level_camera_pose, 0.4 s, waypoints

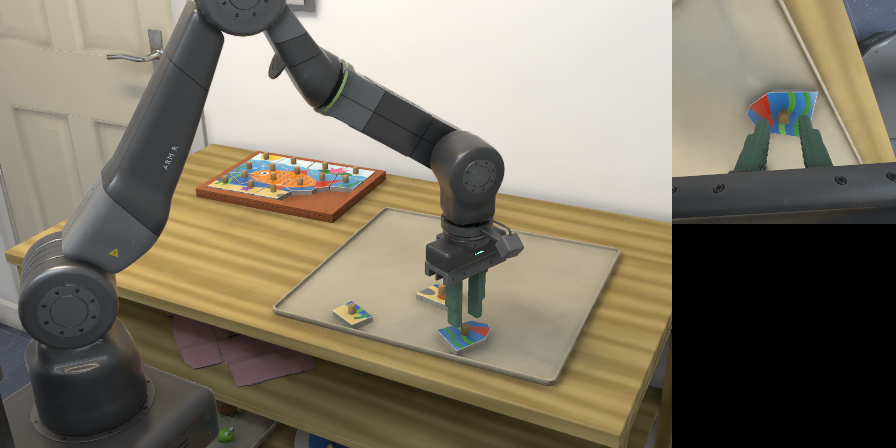R 150 634 1001, 0 100 1, -81 0 -58, 28. Base. Camera 683, -2 44 90, 100 5 0
R537659500500600501419500442028 B500500500

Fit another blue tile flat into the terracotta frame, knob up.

R538663500
